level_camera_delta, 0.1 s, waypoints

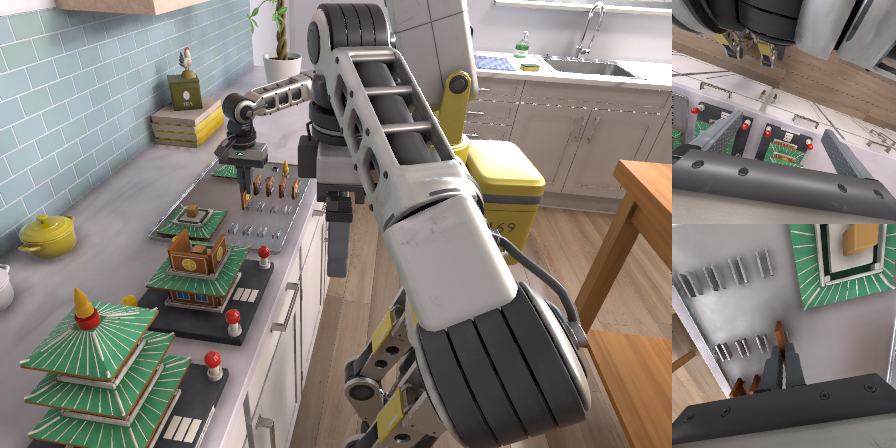R -210 538 971, 0 100 0, -99 0 15, 6. L 13 283 410, 0 100 0, -2 0 -100, 110. Base. Camera 1516, 2 55 84, 100 -4 0

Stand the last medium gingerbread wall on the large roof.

R497427465500480499501 L500500500 B500500500
